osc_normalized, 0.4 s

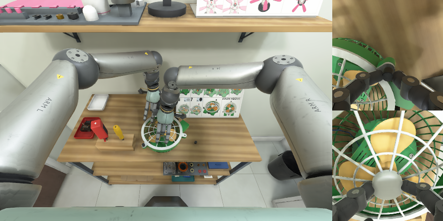R 492 20 121, -4 16 -99, -100 0 4, 32, tips 0 -26 144, 23 78 145, 0 24 145, -23 78 145. L 614 55 120, -14 -6 -99, 88 -46 -9, 9, tips 0 14 144, 23 -90 139, 0 -12 146, -23 -89 140. Base. Head 0 50. Camera 130 -1 696, 64 0 -77, 0 -100 0

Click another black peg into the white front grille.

[0.000, 0.000, 0.000, 0.000, 0.000, 0.000, 0.73, 0.000, 0.000, 0.000, 0.000, 0.000, 0.000, 0.000, 0.000, 0.000, 0.000, 0.000, 0.000, 0.002, 0.001, -0.001, 0.000, 0.000, 0.000, 0.81, 0.000, 0.017, 0.008, 0.000, 0.000, 0.000, 0.000, -0.023, 0.001, 0.000, 0.012, 0.015, 0.000, 0.000, 0.000, 0.000, 0.000]
